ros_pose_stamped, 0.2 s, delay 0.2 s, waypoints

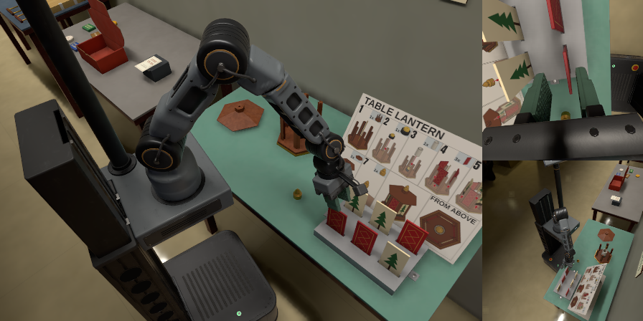R 411 -286 953, 8 -33 -94, -97 -23 0, 33. Base. Camera -14 -669 1754, 26 62 -74, 86 -49 -11
pose: {position: {x: 0.4113, y: -0.2859, z: 0.9531}, orientation: {x: 0.774, y: -0.610, z: 0.136, w: 0.107}}
gripper: {position: 0.0330}
base: {forward: 0.0000, left: 0.0000, turn_left: 0.000}

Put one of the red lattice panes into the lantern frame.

pose: {position: {x: 0.4074, y: -0.2918, z: 0.9523}, orientation: {x: 0.773, y: -0.609, z: 0.136, w: 0.111}}
gripper: {position: 0.0300}
base: {forward: 0.0002, left: 0.0000, turn_left: 0.001}
